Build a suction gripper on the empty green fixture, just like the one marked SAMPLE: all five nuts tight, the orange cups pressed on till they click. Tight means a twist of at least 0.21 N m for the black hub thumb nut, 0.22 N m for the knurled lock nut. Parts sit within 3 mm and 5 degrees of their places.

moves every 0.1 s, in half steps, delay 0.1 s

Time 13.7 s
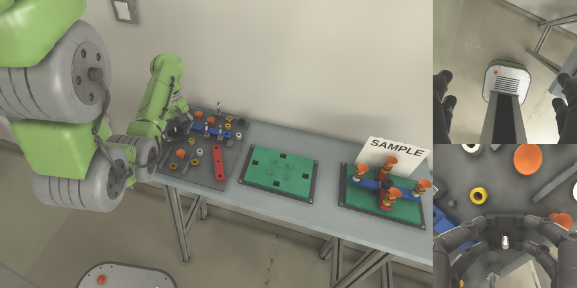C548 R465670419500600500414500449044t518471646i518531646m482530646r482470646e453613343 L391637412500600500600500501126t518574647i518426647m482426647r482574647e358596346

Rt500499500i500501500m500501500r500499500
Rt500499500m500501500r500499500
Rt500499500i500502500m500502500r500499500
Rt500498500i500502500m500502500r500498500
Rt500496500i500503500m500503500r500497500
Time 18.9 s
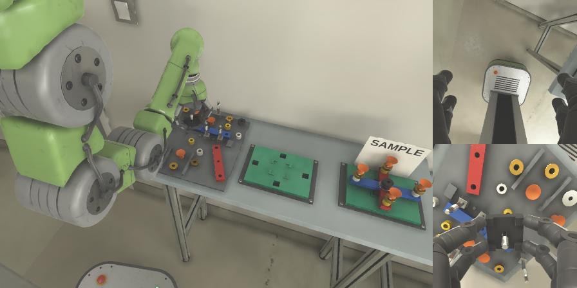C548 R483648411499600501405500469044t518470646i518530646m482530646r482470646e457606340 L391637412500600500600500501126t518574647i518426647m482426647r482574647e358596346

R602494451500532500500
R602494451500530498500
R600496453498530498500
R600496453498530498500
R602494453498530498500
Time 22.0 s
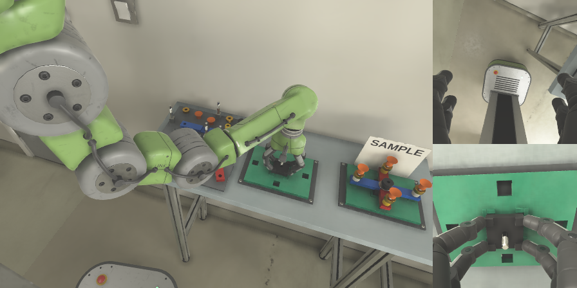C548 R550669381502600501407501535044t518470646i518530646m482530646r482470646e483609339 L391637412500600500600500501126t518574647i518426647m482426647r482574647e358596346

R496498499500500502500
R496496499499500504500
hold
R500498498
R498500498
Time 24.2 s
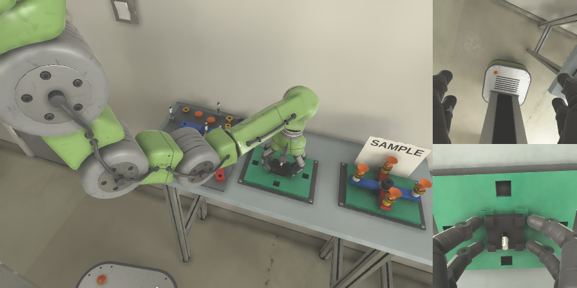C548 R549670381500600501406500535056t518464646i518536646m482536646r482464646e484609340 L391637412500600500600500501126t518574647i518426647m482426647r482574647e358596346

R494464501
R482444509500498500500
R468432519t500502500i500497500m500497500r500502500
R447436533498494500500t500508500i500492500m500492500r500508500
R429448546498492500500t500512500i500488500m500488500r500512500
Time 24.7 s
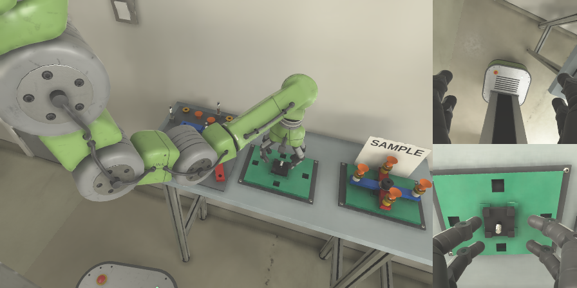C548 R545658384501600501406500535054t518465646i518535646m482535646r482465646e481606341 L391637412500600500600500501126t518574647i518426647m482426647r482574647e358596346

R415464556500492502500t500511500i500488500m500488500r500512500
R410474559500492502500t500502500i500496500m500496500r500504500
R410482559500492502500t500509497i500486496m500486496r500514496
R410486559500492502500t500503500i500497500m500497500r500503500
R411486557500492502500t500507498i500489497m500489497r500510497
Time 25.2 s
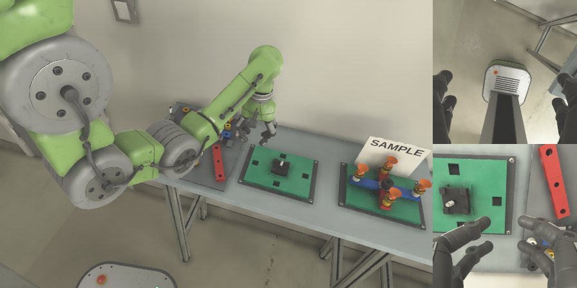C548 R526651397501600500404501528030t518476646i518523646m482523646r482477646e474606343 L391637412500600500600500501126t518574647i518426647m482426647r482574647e358596346

R411486557502490502500t500498502i500504502m500504502r500496502
R411486557502490500500
R410486559500492500500i500505502r500495502
R410486559500492502500
R413486558502492502500
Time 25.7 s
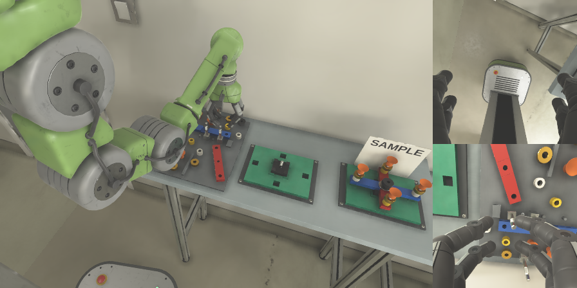C548 R504648413501600500402501521026t518478647i518521646m482521646r482479646e466605348 L391637412500600500600500501126t518574647i518426647m482426647r482574647e358596346

R413486558502492502500
R413486558502492500500
R413486558502490500500
R413486558500490500500
R411486557500492502500
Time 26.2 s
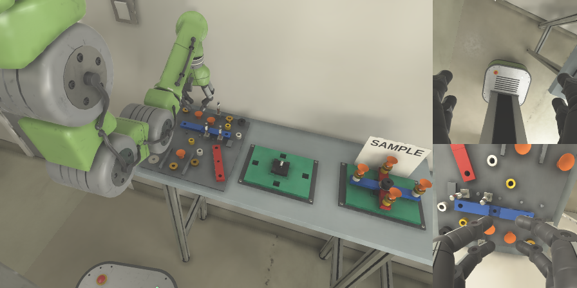C548 R479645430501600500401501512027t518478647i518521647m482522647r482479646e459602359 L391637412500600500600500501126t518574647i518426647m482426647r482574647e358596346

R413492558502492502500
R424510550502492500500
R438528538502494500500
R464536522
R486534508
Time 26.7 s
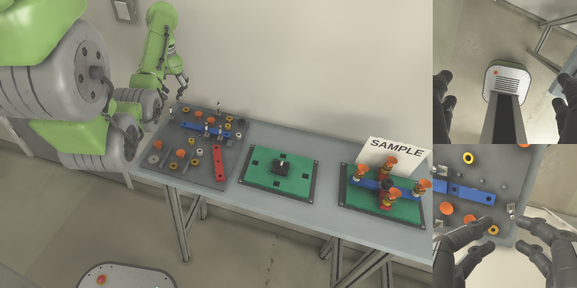C548 R461646442501600499400501506027t518478647i518521647m482522647r482479646e453601368 L391637412500600500600500501126t518574647i518426647m482426647r482574647e358596346

R498520498
R501506496
hold
hold
R502516500500502500500
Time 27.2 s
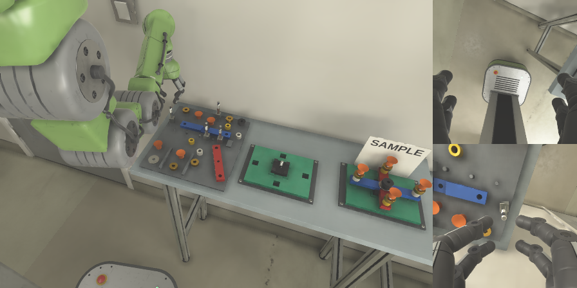C548 R459651444500600500400500506027t518478647i518521647m482522647r482479646e453603368 L391637412500600500600500501126t518574647i518426647m482426647r482574647e358596346

R502536502500504500500
R502556502500504500500
R500566500502504500500
R500566498
R500558498t500503500i500497500m500497500r500502500
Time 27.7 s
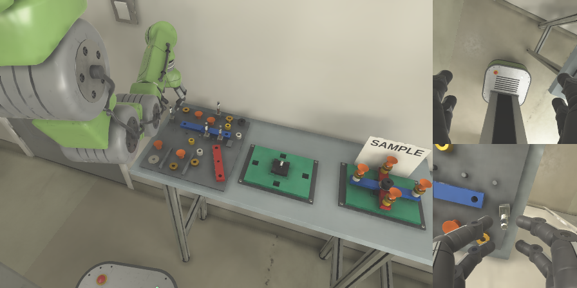C548 R459662445500600500400500509027t518478647i518521647m482522647r482479646e453606368 L391637412500600500600500501126t518574647i518426647m482426647r482574647e358596346

R500542498t500505500i500495500m500495500r500504500
R500526498t500505500
R500512498t500505500i500495500m500495500r500504500
R498502498500500500500t500505500i500495500m500495500r500504500
Rt500505500i500498500m500495500r500504500
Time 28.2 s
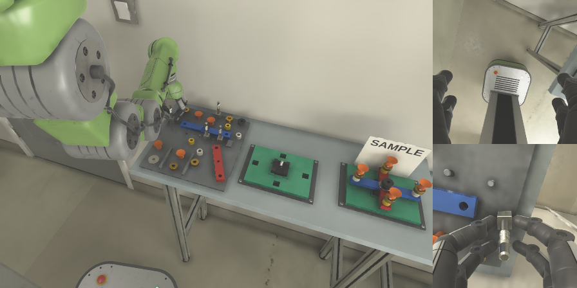C548 R459672445500600500400500509017t518484647i518517647m482517647r482482646e453608367 L391637412500600500600500501126t518574647i518426647m482426647r482574647e358596346

Rt500500499i500500499m500495500r500504500
R500500498i500500499m500495500r500504500
Rt500499499m500495500r500504500
Rm500495500r500504500
Rm500495500r500504500
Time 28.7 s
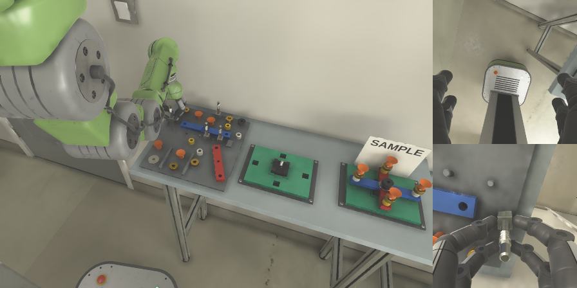C548 R459672445500600500400500509017t518484646i518517647m482510647r482488646e453608367 L391637412500600500600500501126t518574647i518426647m482426647r482574647e358596346

R500494498m500496500r500504500
R500492498r500505500
R498488498r500503500
R498484498t500508497i500488495m500487493r500511494
Rt500517493i500476489m500476486r500522487
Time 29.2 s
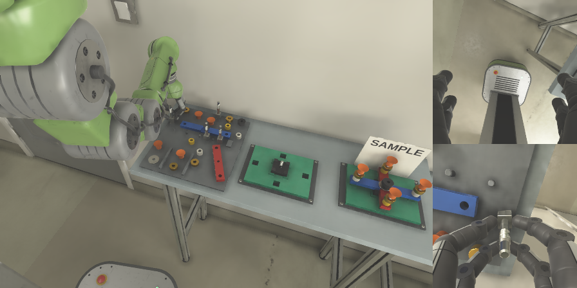C548 R459670445500600500400500509017t518484646i518517646m482506647r482492647e453607367 L391637412500600500600500501126t518574647i518426647m482426647r482574647e358596346

R500494498t500522489i500469484m500468479r500530480
Rt500515492i500478488m500472482r500526484
Rt500515493i500475487m500471482r500528484
Rt500511495i500480490m500477487r500522488
Rt500504498i500493497m500492496r500508496
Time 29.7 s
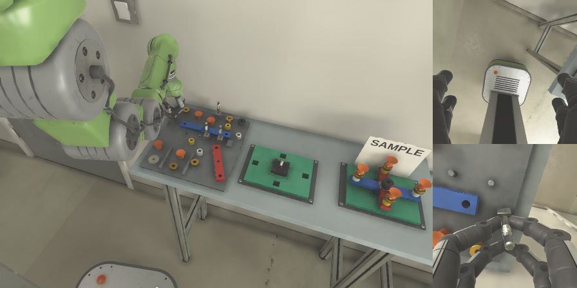C548 R459669445500600500400500509004t518491644i518511645m482504646r482494645e453607367 L391637412500600500600500501126t518574647i518426647m482426647r482574647e358596346

Rt500499500i500501500m500501500r500499500
Rt500499500i500501500m500501500
Rt500499500i500502500m500501500r500499500
Rt500498500i500502500m500502500r500498500
Rt500494501i500507501m500507500r500493500
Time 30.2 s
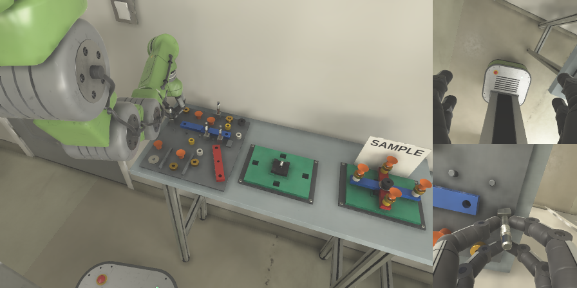C548 R459669445500600500400500509008t518488644i518513645m482506647r482491646e453607367 L391637412500600500600500501126t518574647i518426647m482426647r482574647e358596346

Rt500488501i500511501m500514500r500488500
Rt500489501i500509501m500513500
Rt500495501i500504501
Rt500501501i500500501m500505500
Rt500502501m500502500r500498500
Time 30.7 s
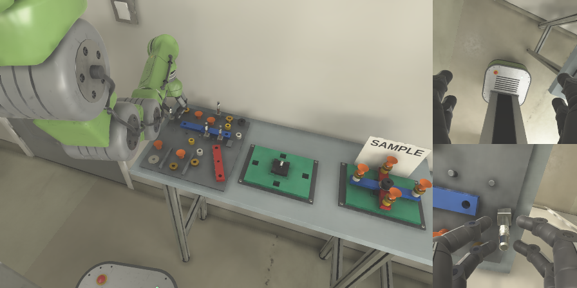C548 R459669445500600500400500509030t518477646i518523646m482519646r482480646e453607367 L391637412500600500600500501126t518574647i518426647m482426647r482574647e358596346

hold
hold
hold
R501504496500502500500
R501510496500506500500
R501512496500506500500
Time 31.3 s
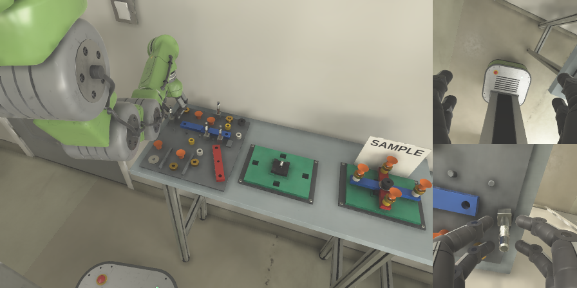C548 R459670444500600500401500510027t518479646i518522647m482521647r482478646e453607367 L391637412500600500600500501126t518574647i518426647m482426647r482574647e358596346

R501508496500504500500
R499504496
hold
hold
Rt500502500i500497500m500497500r500502500
Rt500505500i500495500m500495500r500504500
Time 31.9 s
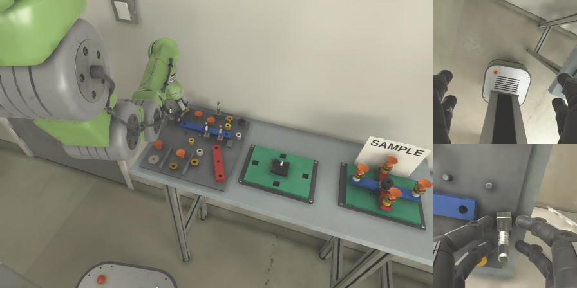C548 R459672444500600500401500513027t518479646i518522647m482521647r482478646e453608367 L391637412500600500600500501126t518574647i518426647m482426647r482574647e358596346

Ri500495500
Rt500505500i500495500m500495500r500504500
Rt500505500i500495500m500495500r500504500
Rt500505500i500495500m500495500r500504500
Rt500499500i500500499m500495500r500504500
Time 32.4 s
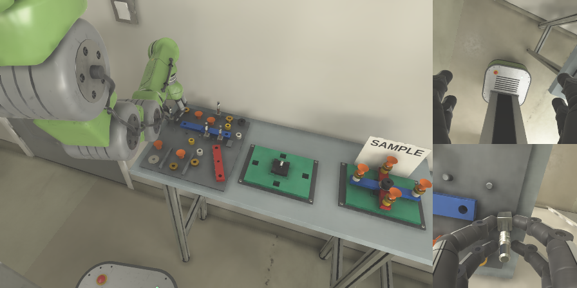C548 R459672444500600500401500513015t518485647i518516647m482514647r482484646e453608367 L391637412500600500600500501126t518574647i518426647m482426647r482574647e358596346

Ri500500499m500495500r500504500
Rm500495500r500504500
Rm500495500r500504501
Rm500495500r500504500
Rr500505500
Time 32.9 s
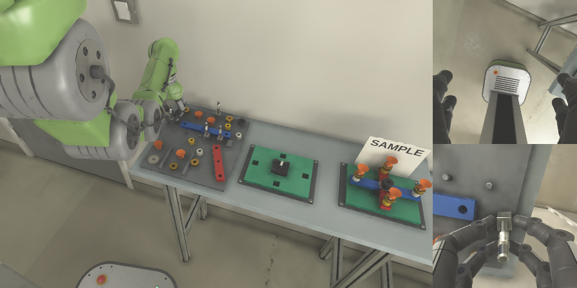C548 R459672444500600500401500513017t518483647i518516647m482507647r482489647e453608367 L391637412500600500600500501126t518574647i518426647m482426647r482574647e358596346

Rr500506500
Rt500505498i500494498m500494497r500506497
Rt500514495i500482493m500481490r500517491
Rt500521491i500471486m500471482r500527483
Rt500522489i500469483m500469479r500530481
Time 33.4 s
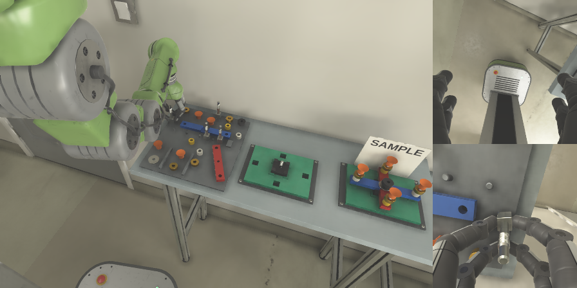C548 R459672444500600500401500513013t518486646i518515646m482504646r482493646e453608367 L391637412500600500600500501126t518574647i518426647m482426647r482574647e358596346

R500498498i500469483
Rm500470480
R500496498
R500492498
R498486498
R498484498
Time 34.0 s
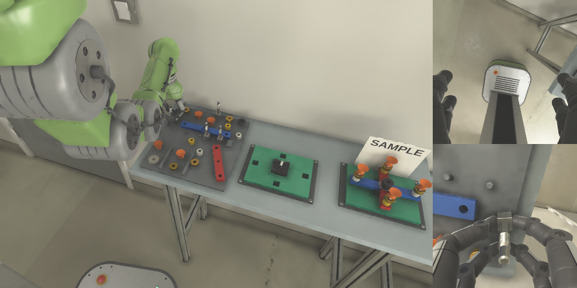C548 R459671444500600500401500513012t518487646i518514646m482503646r482494646e453608367 L391637412500600500600500501126t518574647i518426647m482426647r482574647e358596346

R500488498
R500494498
hold
hold
R498480498
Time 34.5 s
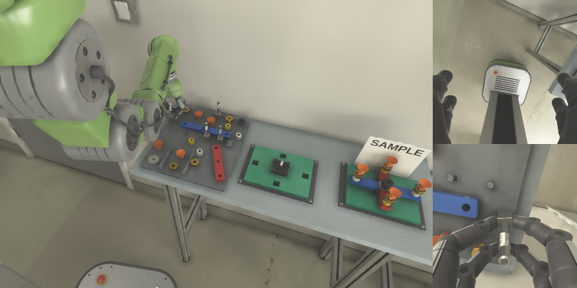C548 R459669444500600500401500513012t518487646i518514646m482503646r482494646e453608367 L391637412500600500600500501126t518574647i518426647m482426647r482574647e358596346

R500460498
R507434495
R519420485500502500500
R544422471500504500500
R568438457
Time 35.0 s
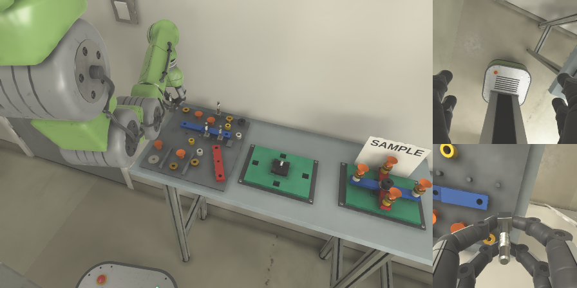C548 R463654441500600501401500514012t518487646i518514646m482503646r482494646e455605365 L391637412500600500600500501126t518574647i518426647m482426647r482574647e358596346

R586462448498504500500
R595480444498506500500e532492467 Le502502502
R600494440498506500500
R600496440498506500500
R596500440498506498500
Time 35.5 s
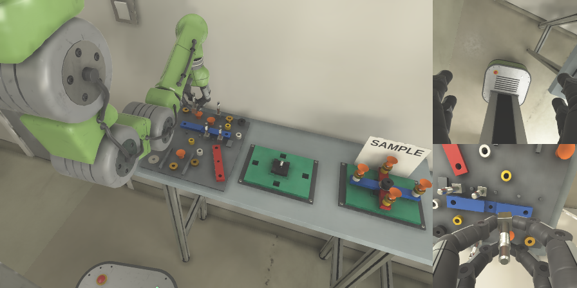C548 R485649429500600501402499518012t518487646i518514646m482503646r482494646e461604358 L391637412500600500600500501126t518574647i518426647m482426647r482574647e358596346

R596498442500506498500
R596498440500506498500
R596498440498506498500
R596498442498506498500
R596498442500506500500
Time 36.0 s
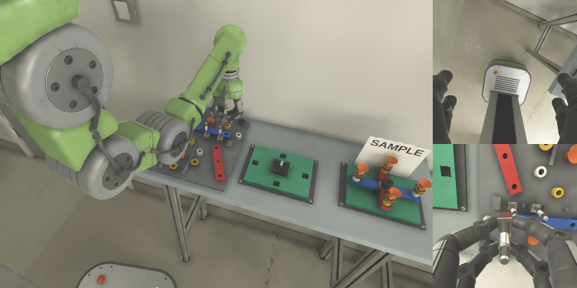C548 R510648414500600501403500523012t518487646i518514646m482503646r482494646e469605351 L391637412500600500600500501126t518574647i518426647m482426647r482574647e358597346

R596498442500506500500
R594498441
R594496441498504498500
R594496441498506498500
R595496444500506498500
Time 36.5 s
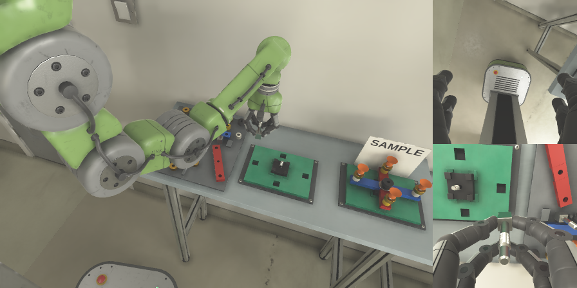C548 R535648399500600501404500527012t518487646i518514646m482503646r482494646e479603347 L391637412500600500600500501126t518574647i518426647m482426647r482574647e358597346

R596498442500506498500
R594500441500506498500
R591506443500506498500
R587524446500506498500
R578544451
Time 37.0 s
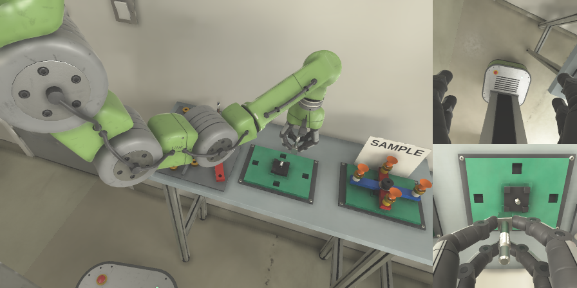C548 R560650385500600501405499532012t518487646i518514646m482503646r482494646e493599345 L391637412500600500600500501126t518574647i518426647m482426647r482574647e358597346

R553566467501504496500
R525576482501502496500
R505568493
R498548498
R496524501
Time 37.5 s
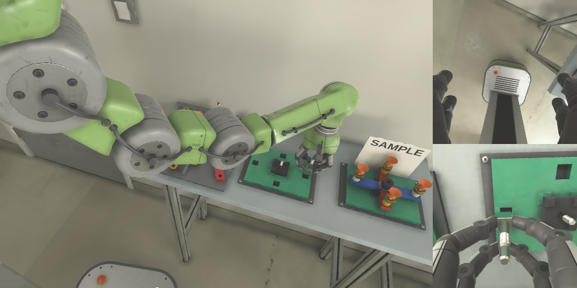C548 R570667379500600501406500534012t518487646i518514646m482503646r482494646e501599344 L391637412500600500600500501126t518574647i518426647m482426647r482574647e358597346

hold
hold
hold
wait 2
R496498499
hold
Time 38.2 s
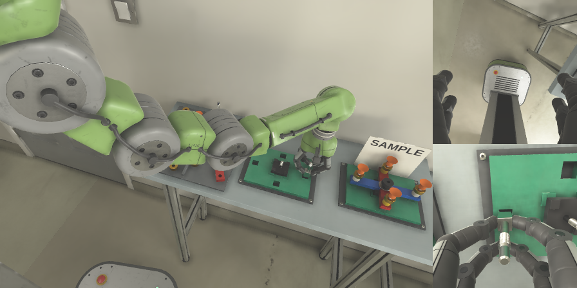C548 R570669379501600501406500534012t518487646i518514646m482503646r482494646e501600344 L391637412500600500600500501126t518574647i518426647m482426647r482574647e358597346

hold
R496496497
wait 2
R496502497
R496504497
R496504497
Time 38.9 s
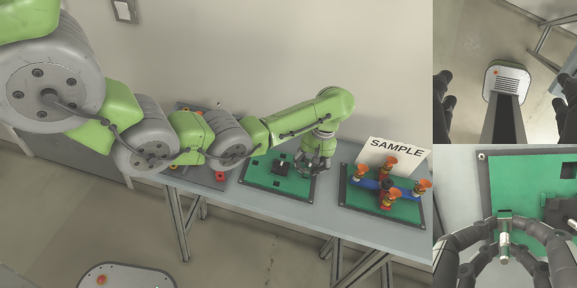C548 R570669379501600501406500534012t518487646i518514646m482503646r482494646e500600343 L391637412500600500600500501126t518574647i518426647m482426647r482574647e358597346

R498502498
R498504498
R498506498
hold
hold
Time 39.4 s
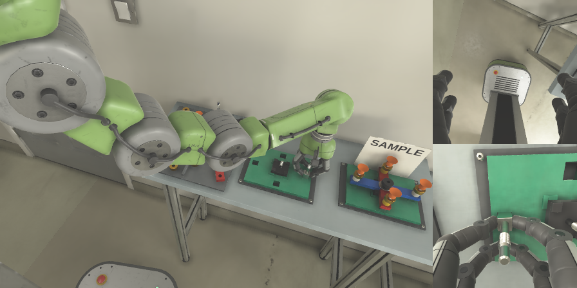C548 R570671379501600501406500534012t518487646i518514646m482503646r482494646e500600343 L391637412500600500600500501126t518574647i518426647m482426647r482574647e358597346

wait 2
R496500499
R496502499t500516493i500475488m500477486r500523487
Rt500505498i500491497m500492496r500508496
Rt500499500i500501500m500501500r500499500
R498498498t500499500i500501500m500501500r500499500
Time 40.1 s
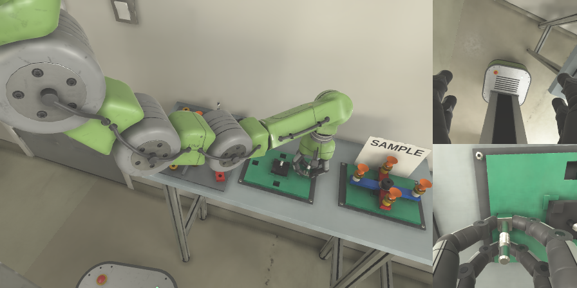C548 R570671379501600501406500534012t518486646i518514646m482504646r482493646e500600343 L391637412500600500600500501126t518574647i518426647m482426647r482574647e358597346

Rt500499500i500502500m500501500r500499500
Rt500498500i500502500m500502500r500498500
Rt500494500i500505500m500507500r500493500
Rt500491500i500510500m500515500r500487500
Rt500494500i500508500m500515500
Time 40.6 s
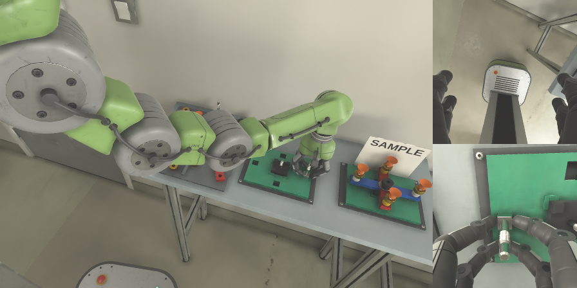C548 R570672379501600501406500534020t518482646i518518646m482507646r482489646e500600343 L391637412500600500600500501126t518574647i518426647m482426647r482574647e358597346

Rt500499500i500505500
R498496500
R498482500
R498462498i500499500
R498436498i500498500
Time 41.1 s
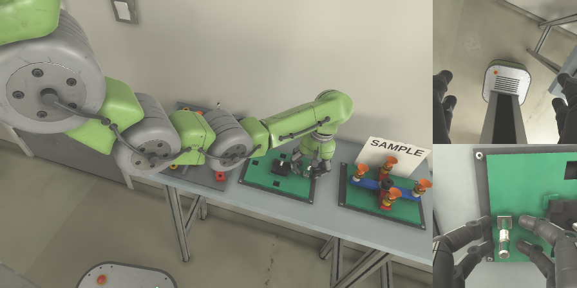C548 R570670379501600501406500534032t518478646i518525646m482522646r482478646e500600343 L391637412500600500600500501126t518574647i518426647m482426647r482574647e358597346

R494420501t500501500m500499500r500501500
R478416519502500500500t500502500i500498500m500497500r500503500
R457430537504500501500t500507498i500492498m500490497r500510497
R439456558504500499500t500501500i500499500m500499500r500501500
R429480571504500499500t500498501i500499501m500502501r500497501
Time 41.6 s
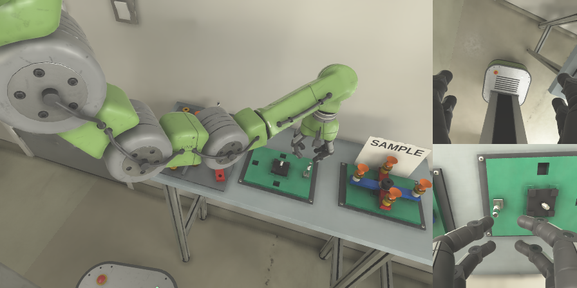C548 R566653383502600503406501534026t518480646i518522646m482519646r482481646e497599344 L391637412500600500600500501126t518574647i518426647m482426647r482574647e358597346

R421494578506500499500i500502501
R421496578508500499500m500503501
R422496576508500499500r500499500
R422494574508500499500
R422494574509500497500
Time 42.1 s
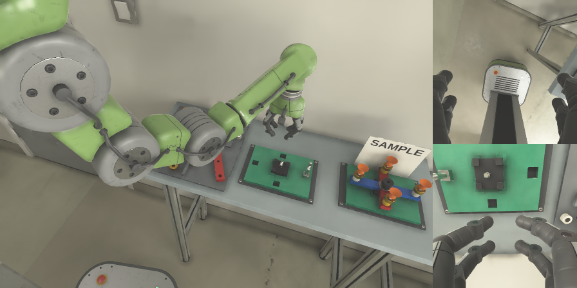C548 R545650404504600509406501535027t518478647i518522646m482521647r482479647e485603350 L391637412500600500600500501126t518574647i518426647m482426647r482574647e358597346

R422496576509500497500
R424496576507500497500
R424494576508500499500
R424494576508500499500
R422496576509500497500
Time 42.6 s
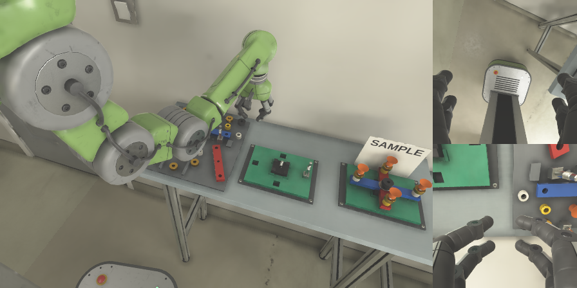C548 R528649423506599514406501535027t518478647i518522646m482521647r482479647e478605354 L391637412500600500600500501126t518574647i518426647m482426647r482574647e358597346

R422496574509500497500
R424494574509498497500
R429494569508498499500
R437498560506500499500
R456506541506500499500
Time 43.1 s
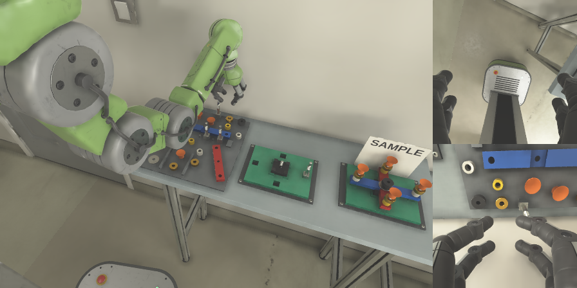C548 R509649442508598521406500534027t518478647i518522646m482521647r482479647e471605362 L391637412500600500600500501126t518574647i518426647m482426647r482574647e358597346

R473512524
R489510506
hold
hold
hold
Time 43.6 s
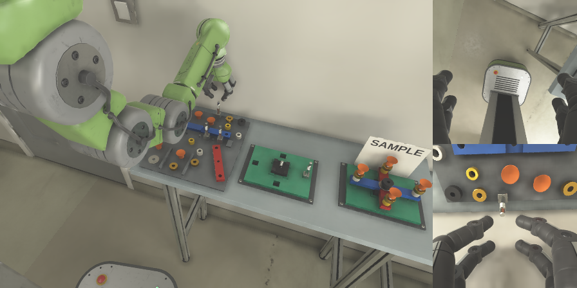C548 R502651449508597523406500534027t518478647i518522646m482521647r482479647e468605364 L391637412500600500600500501126t518574647i518426647m482426647r482574647e358597346

hold
hold
R500516500500496500500t500503499i500498499m500497499r500502499
R502536500500492500500t500507498i500492498m500491498r500509498
R502556500500492500500t500502500i500499500m500498500r500502500
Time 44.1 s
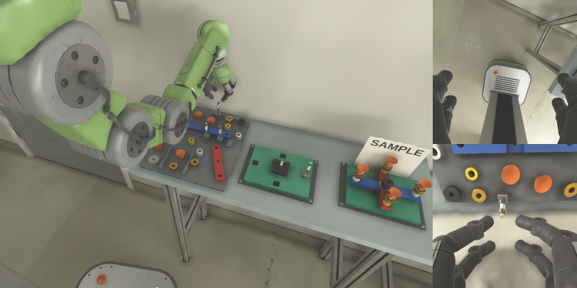C548 R502653449508597523405500533025t518480647i518521646m482520646r482480646e468605364 L391637412500600500600500501126t518574647i518426647m482426647r482574647e358597346

R502564500500494500500t500505499i500493499m500492498r500508498
R500564498t500497501i500502501m500503501r500497501
R498556498t500501501i500500501m500499501r500501501
R498540498502500498500t500503500i500498501m500498501r500502501
R498524498t500505500
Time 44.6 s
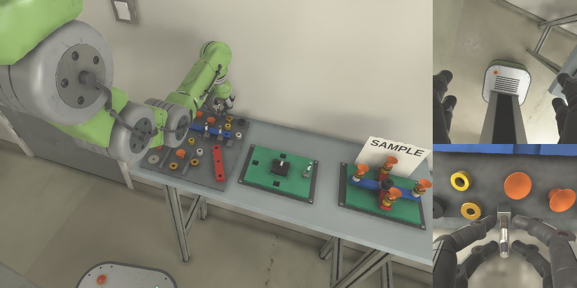C548 R503669449507597523404500529017t518484647i518517646m482516647r482484646e468607364 L391637412500600500600500501126t518574647i518426647m482426647r482574647e358597346

R498512498t500505500i500496500m500495500r500505500
Rt500499500i500501500m500495500r500504500
Rt500499499m500495500r500504500
Rm500495500r500505500
Rm500495500
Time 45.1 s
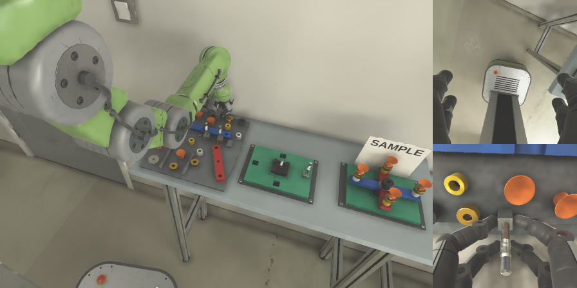C548 R503671449507597523404500529017t518484646i518518647m482508647r482490646e468608363 L391637412500600500600500501126t518574647i518426647m482426647r482574647e358597346

Rm500496500r500505500
R498494498t500503499i500494498m500495498r500505498
R498490498t500512495i500481492m500483490r500517491
R498486498t500520491i500470485m500472482r500527483
R498484498t500522489i500469484m500470480r500529481
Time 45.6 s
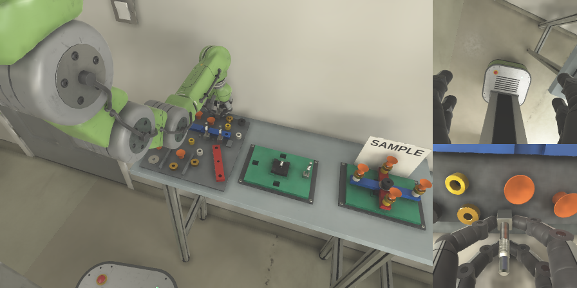C548 R503670449507597523404500529013t518486646i518515646m482505646r482494646e468608363 L391637412500600500600500501126t518574647i518426647m482426647r482574647e358597346

R498488498
Ri500471485m500472482
Rt500521490
hold
R500494498
R501482496
R504468489
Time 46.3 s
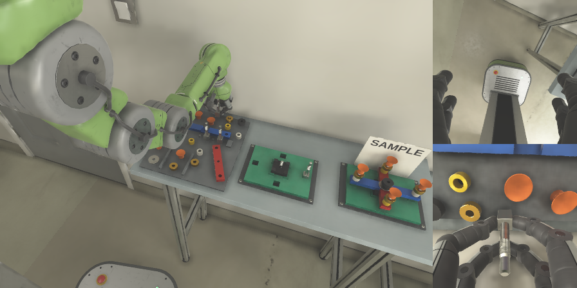C548 R503668449507597523404500529012t518487645i518514646m482504645r482495645e468608363 L391637412500600500600500501126t518574647i518426647m482426647r482574647e358597346

R514464464
R530470436498502500500
R541482416
R547494407498504500500
R548502401
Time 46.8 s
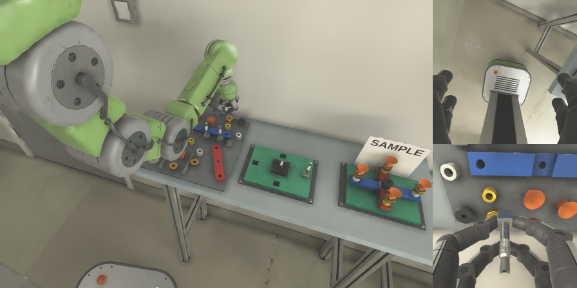C548 R510661436508597523405500530012t518487645i518514646m482504645r482495645e468612352 L391637412500600500600500501126t518574647i518426647m482426647r482574647e358597346

R548502401498504502500
R548500401
R548500403498504500500
R548500401
R548502403498504500500
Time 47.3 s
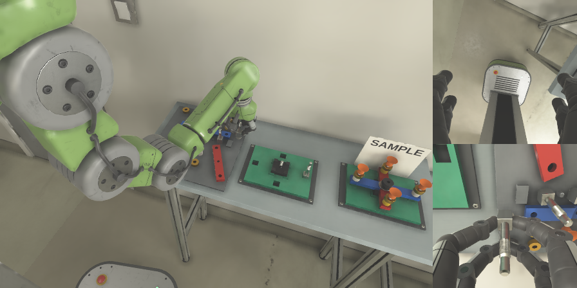C548 R521662413508597523405500533012t518487645i518514646m482504645r482495645e468616341 L391637412500600500600500501126t518574647i518426647m482426647r482574647e358597346

R542508410
R536518423498502500500
R523526449
R510528475
R501518494
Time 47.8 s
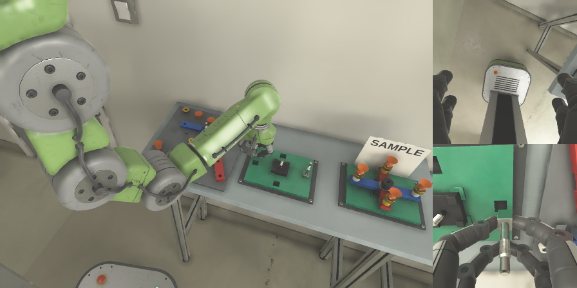C548 R532666393508597522406500534012t518487645i518514646m482504645r482495645e467618332 L391637412500600500600500501126t518574647i518426647m482426647r482574647e358597346

hold
hold
hold
R500500498
R502504500500502498500
